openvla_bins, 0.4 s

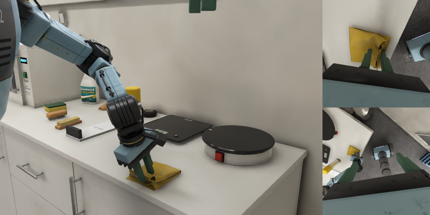R 64 -167 490, 1 96 27, 6 27 -96, 110. L -42 184 838, 23 83 50, -61 53 -60, 26. Camera 432, -1 -96 -27

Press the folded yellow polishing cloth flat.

128 128 128 128 128 128 255 122 126 130 112 125 143 59
